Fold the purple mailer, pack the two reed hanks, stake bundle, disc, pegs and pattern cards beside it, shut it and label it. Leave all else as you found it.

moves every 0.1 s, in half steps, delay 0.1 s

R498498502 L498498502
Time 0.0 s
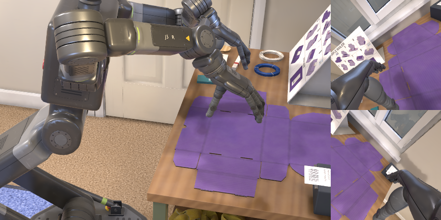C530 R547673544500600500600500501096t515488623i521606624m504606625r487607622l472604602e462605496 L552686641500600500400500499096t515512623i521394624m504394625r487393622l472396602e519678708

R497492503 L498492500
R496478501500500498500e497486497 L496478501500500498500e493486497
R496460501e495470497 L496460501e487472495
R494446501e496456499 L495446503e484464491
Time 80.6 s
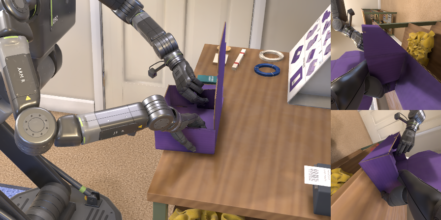C530 R525720574553585496515496599008t518545622i521567624m504567626r488568622l473568609e425676522 L535717638579559488517497598001t512462624i522446625m506447625r490457556l478459552e464675736

R478472502t500495500i500505500m500504500r500505500l500505500 L466478503t500504500i500495500m500495500
R472460504499502496500t498478502i500511501m500509500r500509500l499510500 L450468506t501511500i501490500m499489500r500501502l501501503
R470456502t498473502i500517501m500514500r500511499l500511500 L443464510498500502500t502515500i501485500m500484500r500503504l500501503
R473456506501500504500t498472502i500519501m500516500r500512500l499516500 L446462513497498507500t502514500i502485500m500484500r500502507l501502505
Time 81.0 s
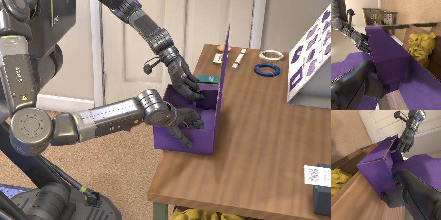C530 R522714574554584496515496599020t518538623i521573625m504572626r488573622l473574609e422674520 L530712638580559488517497599011t512467624i522441625m506441625r490457557l478459552e461675738

R481458508501500514500t499477501i500519500m500517500r500515500l500515498 L456462515495494517500l500500503
R493458514501500524500t499481500i500516500m500515500r500516500l500513497 L465460519492492528500r500500504l500500503
R499460516502502530500i500508500m500509500r500510499 L472460522489490535500l500500502
R502462518501502533500i500501499m500502499r500504499l499504499 L472460524489488537500r500500502
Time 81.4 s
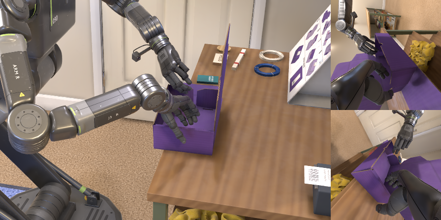C530 R518706576547588496515496599075t515506625i521598626m504593626r488591622l473592608e424670518 L521704641573567488514502599039t514480624i524426625m506426625r490459564l478460557e459671744

R502468520501502533500i500497500 L472462524490488539500
R504474528503502532500i500497500 L471466526489488537500l501500501
R508488539504500532500i500496500 L468486533490482531500
R513500552506500531500 L465506540491474526500r500501501
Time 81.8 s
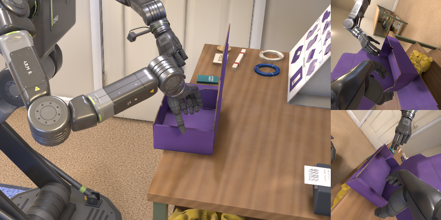C530 R518699580526596497517499599082t515500624i521598626m504595625r488595621l472596607e435667521 L515697646554583488504512599040t514481624i524426625m506426625r490459565l478460559e460662749

R514510558508500531500 L461526549495468524500l500501501
R513516554508500529500 L462532553496466519500
R508534539504500520500 L460536553496466519500
R503548526502500510500 L459536551496464519500
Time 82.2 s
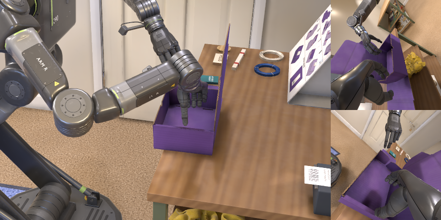C530 R521701591505600502517498599080t515499624i521594626m504595625r488595621l472596607e448667531 L508700656541591493481516597040t514481624i524426625m506426625r490460566l479461560e452659756

R498562513 L459538551498464519500
R497566505 L460538553498464519500
R496562503 L460538555496466519500
R496554501 L460536555496466519500
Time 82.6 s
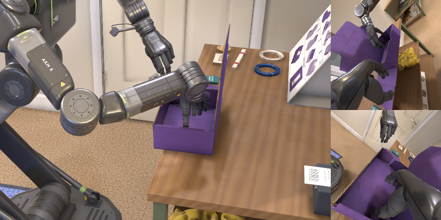C530 R522711595500600503517497599080t515499624i521594626m504595625r488595621l472596607e449670536 L500707666530596499456514589040t514481624i524426625m506426625r490460566l479461560e443654761

R498540500 L460538555496464519500
R496528499 L459538557498464521500
R498522498 L457538558498464521500
R498520498 L457536560498464519500
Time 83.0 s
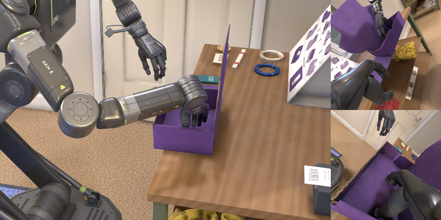C530 R522720595500600503517497599080t515499624i521594626m504595625r488595621l472596607e448673538 L492714677516599501435509575040t514481624i524426625m506426625r490460566l479461560e437647766

R496520499 L457536560498464519500
R496520499 L461534557498466519500
R495522497 L473522538498478513500
hold
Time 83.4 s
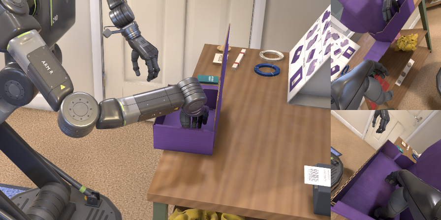C530 R522722596501600502517498599082t515497624i521594626m504595625r488595621l472596607e448674539 L484721688501600501418501557040t514481624i524426625m506426625r490460566l479461560e435637768

Rt499503501m500500501
R493520493t499504501
hold
Rt498505501 Lt505498501i500496500m500499501
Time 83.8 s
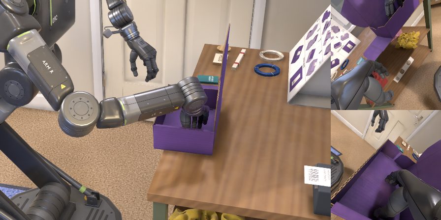C530 R522722596501600501517498599082t516497624i521594626m504595625r488595621l472596607e448674539 L483722690499600501416499554040t514481624i524426625m506426625r490460566l479461560e436636769

Rm500499501 Lt528485499i501480500m500489502r500500506l500500501
Rt498505500 Lt548464487i502459493m500466503r498493531l500500514
Lt548445469i503443478m499437488r494453553l492477540
Rt498506500 Lt522436457i502454474m498438477r489409533l483434536
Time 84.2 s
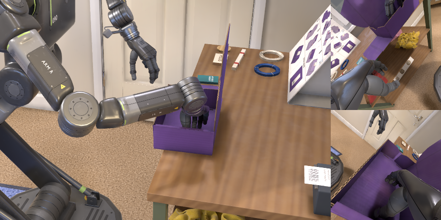C530 R522722596501600502517498598082t516497624i521594626m504595625r488595621l472596607e448674539 L483722690499600501416499554045t553459619i525395623m506402629r491459587l479462569e436636769

Lt496447460i501476482m499463481r493405499l479420510
Lt485469477i500493493m499488491r500444482l487443489
Rt498507501 Lt488489494i500495495m500492493r503482488
Rt497507501m499498501 Lt493496499r502493494l501492493
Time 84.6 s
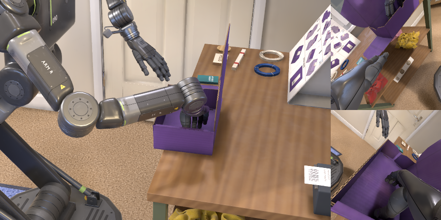C530 R522722596501600502517498598082t516498624i521594626m504595625r488595621l472596607e448674539 L483722690499600501416499554027t561398574i527360601m504353608r481362603l459383591e436636768

Rm499498500 L497524507r500495495l501495495
Rt497508501 L506562511500504498500r500496496
Rm500497500 L515582511
L520576506498504498500r500499499e492580479
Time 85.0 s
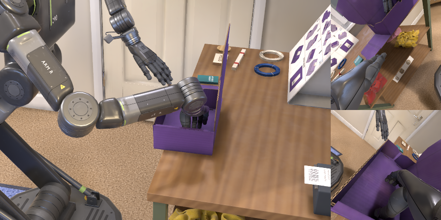C530 R522722596501600502517498598082t515498624i521594626m504595625r488595621l472596607e448674539 L484730691500600501417499555029t556396574i527357597m504347603r482356598l460378586e433641768

Rt497509501 L524552495t501501500e508564478
Rm500497501 L527528484
L528508478t499500500
Rt497510501 L527496474t499500500
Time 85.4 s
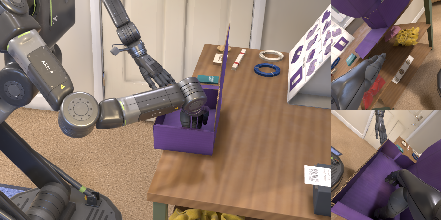C530 R522722596501600502517498598082t515498624i521594626m504595625r488595621l472596607e448674539 L490739690500600499417500556030t556397574i527357597m504347603r482355598l460378586e432653765

Rm500496501 L522480479
L514460489
Rt497510501 L514450499500506498500
Rm500495501 L521452504497516495500
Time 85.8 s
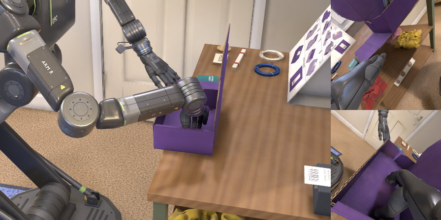C530 R522722596501600502517498598082t515498624i521594626m504595625r488595621l472596607e448674539 L495734686500600500418500557030t555396574i527357597m504347603r483355598l460378586e435655763

Rt497511501 L531460502494526493500
Rm500495500 L539468500492534491500
L542470495490538492500m500502502
Rm501496500 L545468491493538493500m500499498
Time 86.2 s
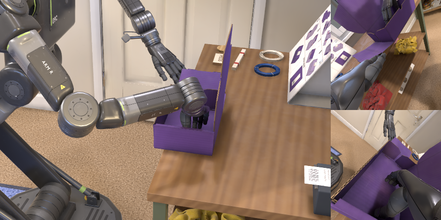C530 R522722596501600502518498598081t515499624i521594626m503594625r488595621l472596607e448674539 L502726686504600495431506572029t555396574i526358599m504347603r482355598l460378586e440646765

L546466486493536493500i500499498m500499498
Rt498511501 L543466483493538495500
Rm501499501 L542468477491538496500i500498497
L541468469489538496500i500496496
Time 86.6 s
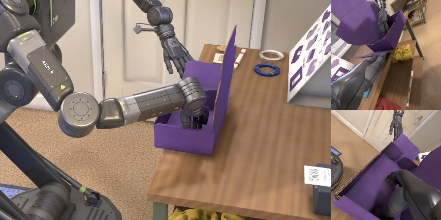C530 R522722595501600501518499598079t514499624i521594626m504592625r488595621l472596607e448674539 L512719684506599489452512587027t555396574i527359600m504350606r482355598l460378586e446643764

Rm501500501 L539472463487538495500i500497496
L538472457487538495500i500496496
Rt499510501 L533474450489536496500i500496495
Rm501501501 L525476442494530499500
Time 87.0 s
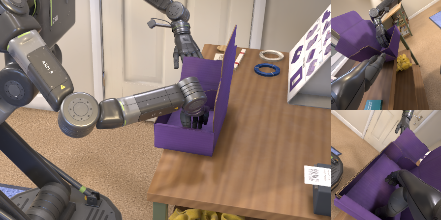C530 R522722595501600501518498598079t514500625i521594626m504592625r488595621l472596607e448674539 L520713677505598480477521595028t555396574i526357597m504350606r482355598l460378586e453651759

L516478440498520500500i501497496
Rt500509500m501501500 L509476445500512500500i501498498e552520455
Rm501502500 L504470460i501499499
L503460473i500501501
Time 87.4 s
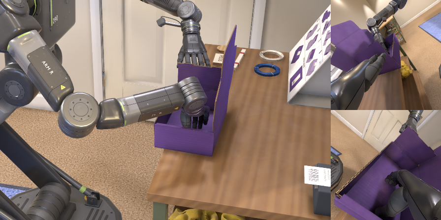C530 R522722595501600501518499598078t514500624i521594626m504593625r488595621l472596607e448674539 L524708666502597477490523597029t555396574i527354593m504351608r482355598l460378586e462657751

L498464482i500502503m501495493
Rt500508501 Li500502502m501494493
Rm501502501 Lm501494492
Lm502495492
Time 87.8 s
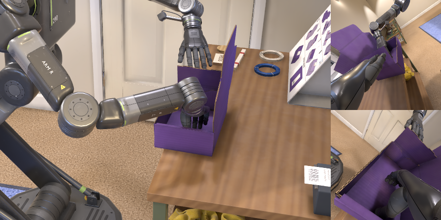C530 R522722595501600501518499598079t514500624i521594626m504593625r488595621l472596607e448674539 L524703663502597477489523597028t555396574i527356597m503350606r482355598l460378586e464655750

Rm501503501 Lm502495492
Li500500501m501496496
L498500498t511507505i499505506m500501501
Rt500507501m500504500 Lt523532521i497513514m500508508r501506506l501501501
Lt514562538i495528522m500527517r502515514l503505506
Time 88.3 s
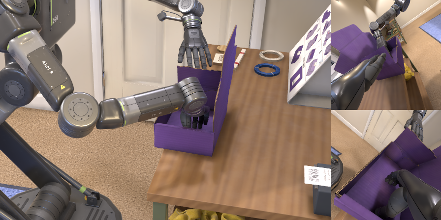C530 R522722595501600501518498598078t515500624i521594626m504593625r488595621l472596607e448674539 L524703663502597477489523597030t557397575i527357598m504347603r482355598l460378586e464655750

L498504500502502500500t480585545i496527519m500537519r504527519l508512513
Lt442586530m501534513r504524515l509514513
L498502498t450553514i499511505r503516508l507510509
Rt501506501 Lt465530499i499506502m500510501r501513505l503504503
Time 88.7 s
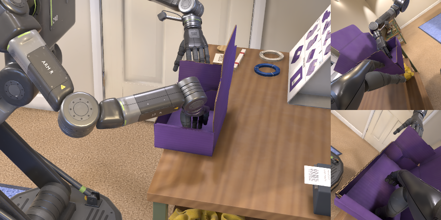C530 R522722595501600501517499598079t514500624i521594626m504594625r488595621l472596607e448674539 L524703663502597477490523597080t551482624i522389622m504384624r486380617l468388597e464655750

Lt488512497i499504502l502504503
Rm500503501 Lt493507498i500502501
Rt502506501
L502500498500500498500t498494501i500503501m500503500r500503500l501502501
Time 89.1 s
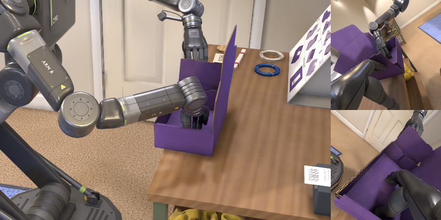C530 R522722595501600501517499598079t514500624i521594626m504594625r488595621l472596607e448674539 L524703663502597477490523597096t517512623i521396625m504394625r487393621l471395602e464655750

L520502496492510491500t500488501i500507500m500508500r500508500l501506503
L542504495485520485500t500484501i500512500m500513500r500512500l500508504
Rt502505501 L556508497482526481500t500487500i500510499m500513500r500512500l500506503
L560506496481528479500t500488500i500510500m500512500r500512500l500505502
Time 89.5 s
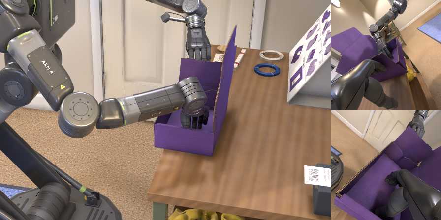C530 R522722595501600501517499598079t514500625i521594626m504594625r488595621l472596607e448674539 L529703662505596472498528596082t515501624i521405626m504403625r487401621l472401605e466658748

L560506496481530479500t500487500i500512500m500512500r500512500l500507503
Rm499504500 L556506495483528479500t500493500i500513500m500512500r500512500l500511503
Rt502505501 L542502485486522480500t500495500i500510500m500510500r500512500l500513502
L525496474489516484500t500497500m500505500r500505500l500512501
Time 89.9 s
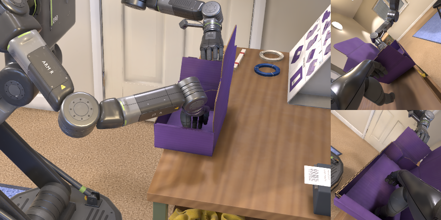C530 R522722595501600501517498599079t515500625i521594626m504594626r488595621l472596607e448674539 L541704661511590458522539590052t515486624i521419625m504419625r487416622l472410609e473664737

L507492464493510487500m500503500r500504500l500504500
Rt502502500m500502500 L493488456498502488500t500497500m500501500l500503500
Rt501505500i500498500m500499500 L486488452498500490500t500496500i500503500m500502500e516502476
Rt501509501i499495501m500497500 L484488452498500492500t501489498i500507499m500503499
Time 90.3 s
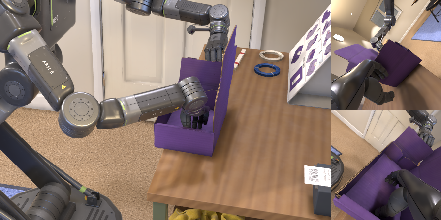C530 R522722595501600501517499599080t515500625i521594626m504595625r488595621l472596607e448674539 L545702655516586452532541585044t515483624i521425626m504425625r487423622l472420610e476666731

Rt501512501i499494500m500496500 L487488456499500494500t500499500i500499500m500499500
Rt501509501i500498500m500497500 L487490458499498496500i500497500m500497501
Rt501507501i500499500m500498501 L486492460t499505501m500496501
Rt501505500i500501500m500500501 L486496462500500498500m500496501
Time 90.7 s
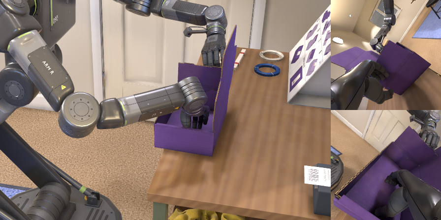C530 R522722596501600501517499599077t514499624i521590626m504593625r488595621l472596607e448674539 L543699646520585451534541585037t515479624i521426625m504427625r487424622l472422609e476666730

Rt501504500i500502500 L487502466m500496501
Rt501503500m500501500 L488510470499500496500i501494501m500496501
Ri500502500 L488518474499500494500i501491502
Rt501503501 L489526478501500494500i501489502m500500499
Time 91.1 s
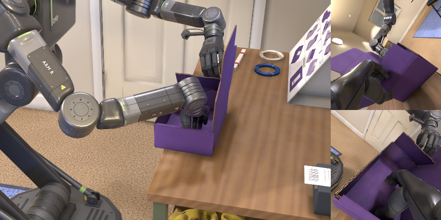C530 R522722596501600502517498599079t514498624i521592626m504592625r488595621l472596607e448674539 L541699640522584451534541585039t515481625i521432624m504423626r487424622l472422609e477668728

Ri500501500 L490528482505498493500i501489502m500502500
Rt501502501 L491528486508496490500i501491501m500502500
Ri500501500 L491526487512494487500
L490526490513492485500i500498500
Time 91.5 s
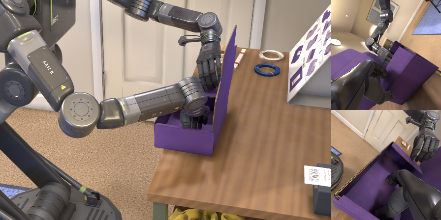C530 R522722596501600501517499599079t514499624i521593626m504592625r488595621l472596607e448674539 L540703636527584453536537586044t515481625i521422626m504424626r487424622l472422609e476670727

L490524490515490485500
L490526490517490482500i500502500
L493526493517490482500i500503499
L493526495517488482500i500504499
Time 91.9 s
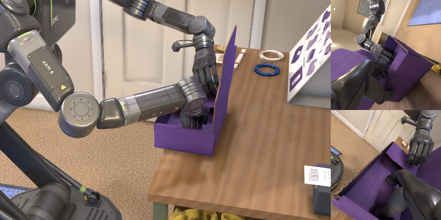C530 R522722596501600501517499599079t514499624i521594626m504592625r488595621l472596607e448674539 L539708635538585463533525591045t515481625i521419626m504424626r487424622l472422609e475670729

L494518499512492487500i500504499
L496510499i501504500
hold
Li501504500
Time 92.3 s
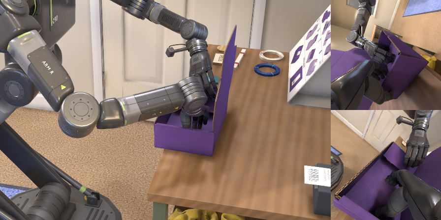C530 R522722596501600501517499599079t514499624i521594626m504592625r488595621l472596607e448674539 L538711635547583471530515594043t515481625i521422625m504424626r487424622l472422609e474669731

hold
hold
L500512500512496508500t500498500i500501500m500503500r500502500l500501500e525492472
L502522502522492518500t500495500i500500501m500506500r500505500l500504500e539484461
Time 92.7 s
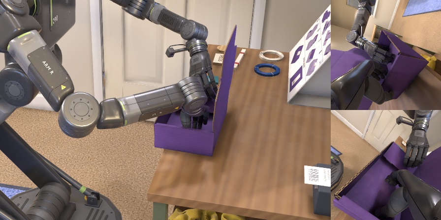C530 R522722596501600501517499599079t514499624i521594626m504592625r488595621l472596607e448674539 L538711635547583471530515594042t515481625i521424625m504424626r487424622l472422609e474669731

L502526502528490525500r500505500
L502526502528490525500t500495500m500506500r500505500l500504500
L503522504523492522500t500495500m500501500r500505500l500505500
L501520504519496521500r500505500l501505500
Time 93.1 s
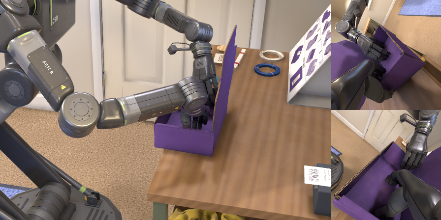C530 R522722596501600501517499599079t514499624i521594626m504592625r488595621l472596607e448674539 L539716636536593488524504597036t515477625i521424626m504429626r487429622l472426609e480666726

L501518504516498519500t500495500r500505500l501505500
L503516504514498518500t500495499i500499499m500500499r501500500l500505500
L501512504509498513500t500495499r500499500l500505500
L499510506506498507500t500496500l500505500
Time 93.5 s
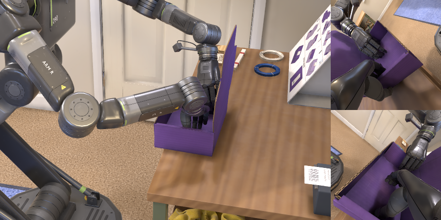C530 R522722596501600501517499599079t514499624i521594626m504593625r488595621l472596607e448674539 L539719636523597499522496598030t515471624i521424626m504429626r487432622l473432609e484664720

L499508506t500496499i500505500m500503500r500502500l500496500
L499508506500500502500t502484495i499512499m500507499r500504499
L500508508500500502500t503473488i499518496m501511497r501506499
L500508508501498504500t504471487i499517496m501512497r501507498
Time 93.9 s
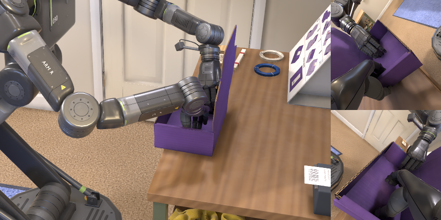C530 R522722596501600501517499599079t514499624i521594626m504593625r488595621l472596607e448674539 L539719637520598501522495597026t515468624i521426625m504428625r487430622l472431610e485664718

L499508506500498502500t504471487i500517496m501513497l500502499
L499508506496500503500
L500506508488502502500
L498506509478502502500i499515496m500511497l500501500
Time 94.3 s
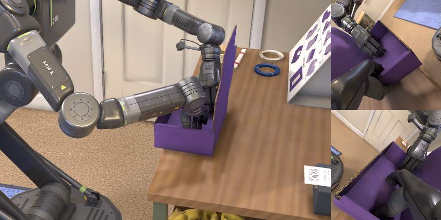C530 R522722596501600501517499599079t514499624i521594626m504593625r488595621l472596607e448674539 L539719638518598499522497598018t516464623i521431625m504431625r488432621l472432609e485664719

L497504507474504503500
L497502505470506504500t503476489i499513496m500510497r500505499
L496498499470506502500t503480491i500511496m500509497r500502500l500501500
L496498499472504502500
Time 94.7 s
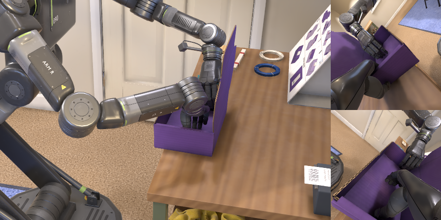C530 R522722596501600501517499599080t514497624i521594626m504591625r488595621l472596607e448674539 L540720639515597483525513596004t515456620i520437624m504437624r488435620l472433609e481668721

L495496497480502502500i500512496m501510496r500503500
Ll501502500
L497496496496500499500t503479490
Li500510497r500504499
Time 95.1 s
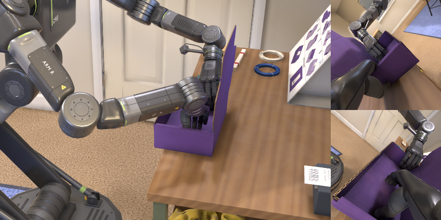C530 R522722596501600501517499599080t514497624i521594626m504592625r488595621l472596607e448674539 L540720639513595471526525593004t515457621i521438624m504438624r488436621l472433609e479671721

hold
L495496495498498492500
L493498493504496479500
L491498494508494468500
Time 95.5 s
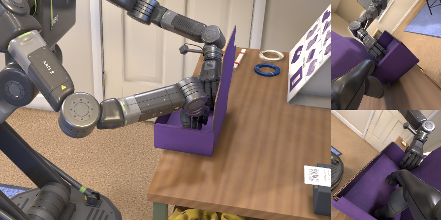C530 R522722596501600501517499599080t514497624i521594626m504592625r488595621l472596607e448674539 L540720639515595472526523594004t516457621i521438624m505438624r488436621l473433609e479670722

L490498492511492463500t502480490r500505498
L490500492508492462500
L490502492506494460500e492502510
L491506494505494464500
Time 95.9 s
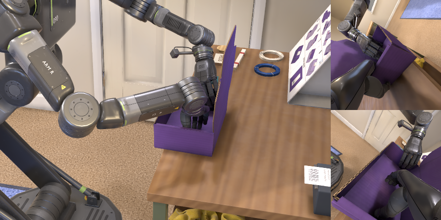C530 R522722596501600501517499599080t514497624i521594626m504592625r488595621l472596607e448674539 L540720639538590480526510596004t516457621i521438624m505438625r487437621l473434609e475670728

L493510493502494469500
L493514495501496475500
L493520497501498484500
L495526497t502479490m499508496r501504498
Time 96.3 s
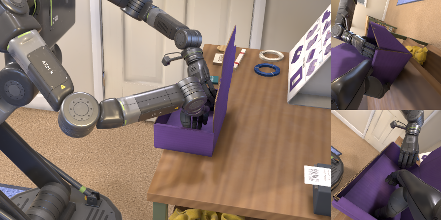C530 R522722596501600501517499599080t514498624i521594626m504592625r488595621l472596607e448674539 L539720639556581484523503597004t516458621i522439623m505438624r487437621l473434609e472670732

L495532497500500492500t503475487i499510496m499506497r501503500
L496534499r500502500
hold
Lr500504499
